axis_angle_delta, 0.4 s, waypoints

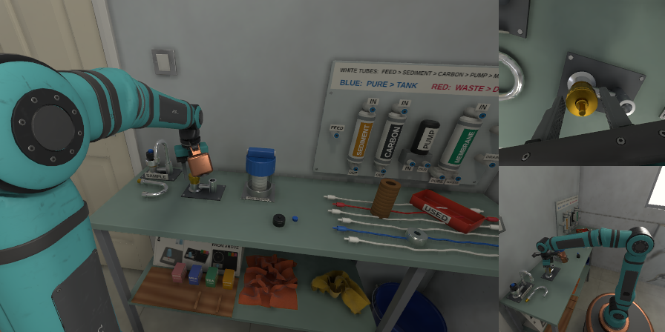R 639 -69 70, 1 0 -100, 34 -94 0, 50. Camera -101 -229 501, 88 -6 -47, -5 -100 3

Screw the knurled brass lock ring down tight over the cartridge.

position: 0.0 0.0 -0.2; rotation: 0.02 0.02 1.00 22.6
